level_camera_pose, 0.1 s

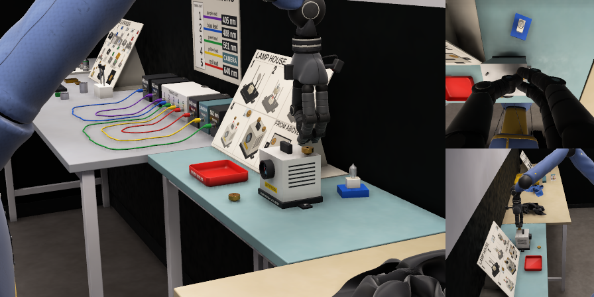R 170 375 1540, 1 100 0, 33 0 -95, 0, tips 0 -5 175, 15 4 177, -15 4 177. Base. Camera 525, -1 25 97, 100 3 0
R542594635501600500533500405000t500500500i500500500m500500500 B500500500

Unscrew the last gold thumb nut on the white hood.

R543594635501600500487500401000t500499500i500501500m500501500
